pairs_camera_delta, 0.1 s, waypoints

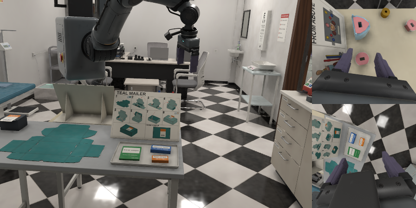R 130 -165 1154, -1 87 49, 44 45 -78, 94. L -562 16 2091, -55 73 39, 31 -26 91, 59. Base. Camera 681, 4 -96 -28

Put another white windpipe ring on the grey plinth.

R: position x=+0 y=+1 z=+0 | L: position x=-1 y=+27 z=+8 rotation rx=+0.0 ry=+0.1 rz=+0.0 | base forward=+0 left=+0 turn_left=+0.0
